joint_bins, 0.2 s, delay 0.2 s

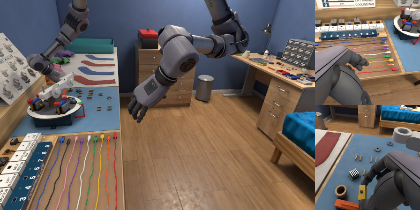R joints -21 36 65 43 -91 -133, 22 -581 78, -33 -39 -86, -60 79 -13, 13, tips 11 25 124, 22 62 126, 5 45 63, -12 43 57, -28 40 51. L joints -35 26 138 51 -86 0, 180 211 269, -53 -26 -81, -77 55 32, 96, tips 15 12 123, 26 -105 124, 5 -106 125, -16 -106 122, -40 -102 103. Torso joints 772. Base. Camera 654 558 568, -74 -48 -46, -57 82 5

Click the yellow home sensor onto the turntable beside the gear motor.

142 120 101 117 139 117 0 128 128 128 128 128 128 128 128 128 128 128 128 128 128 128 128 128 128 128 128 128 255 128 128 128 128 128 128 128 128 128 128 128 128 128 128 128 128 128 128 128
